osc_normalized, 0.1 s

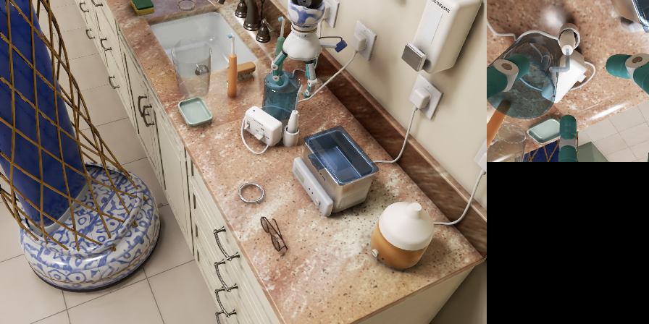R 799 45 1077, 4 1 -100, -31 -95 -2, 75, tips 0 -45 146, 39 23 146, -39 23 146. Camera 956 -909 1828, -20 64 -74, 94 33 4

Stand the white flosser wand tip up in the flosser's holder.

[0.003, -0.001, 0.030, 0.001, -0.007, 0.001, -0.06, 0.000, 0.000, 0.000, 0.000, 0.000, 0.000, 0.000, 0.000, 0.000]
